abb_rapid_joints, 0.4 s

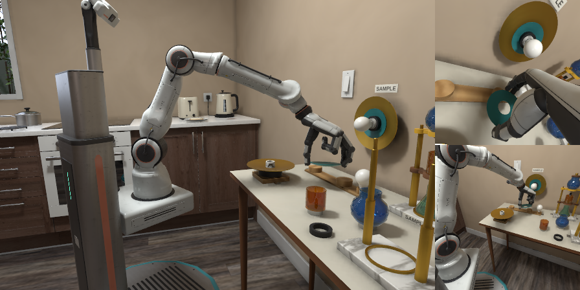R joints 44 17 97 -27 35 19, 536 -477 102, 2 -2 -100, 52 -85 3, 107, tips 21 2 177, 34 131 178, 9 130 178, -14 60 81, -31 58 74. Torso joints 332. Base. Camera -427 -929 366, 66 73 -19, 74 -68 -3
MoveAbsJ [43.8,16.8,96.9,-27.1,34.6,18.9], vmax, fine, tool0;
g_MoveTo 106.7;
Set_thumb [21.3,2.2,177.3];
Set_index [33.8,130.6,178.5];
Set_middle [9.0,129.7,178.1];
Set_ring [-14.4,59.9,81.5];
Set_little [-31.0,58.4,74.0];
Set_torso [331.6];
Set_base [0.0,0.0,0.0];

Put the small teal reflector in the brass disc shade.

MoveAbsJ [39.5,2.0,110.5,-31.4,38.3,23.7], vmax, fine, tool0;
g_MoveTo 91.2;
Set_thumb [21.3,6.2,177.3];
Set_index [33.8,129.6,178.5];
Set_middle [9.0,126.2,178.0];
Set_ring [-14.6,59.7,81.4];
Set_little [-30.5,58.3,73.8];
Set_base [0.1,0.0,0.0];
